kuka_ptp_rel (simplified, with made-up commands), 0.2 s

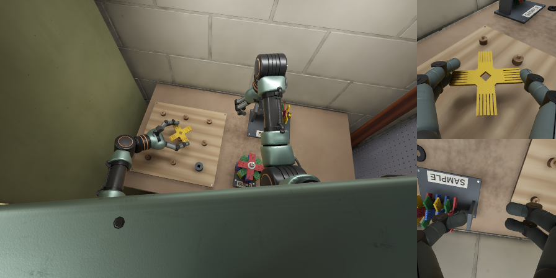R joints 17 -7 96 -7 -111 -89, 501 -199 180, 2 0 -100, 3 100 0, 49, tips 0 -34 130, 12 32 131, -12 32 131. L joints -2 5 76 72 -58 -9, 484 94 70, 43 -77 -47, -89 -44 -9, 90, tips 0 56 146, 12 -44 147, -12 -57 146. Torso joints 882. Base. Head -4 66. Camera 114 -3 809, 41 -3 -91, -7 -100 0

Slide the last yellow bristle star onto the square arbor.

R: PTP_REL {A1 2.57, A2 0.27, A3 -3.47, A4 -0.20, A5 -0.26, A6 3.41}
R: GRIP(48.7)
L: PTP_REL {A1 -1.15, A2 -2.04, A3 8.45, A4 -5.95, A5 -4.42, A6 6.85}
L: GRIP(75.6)
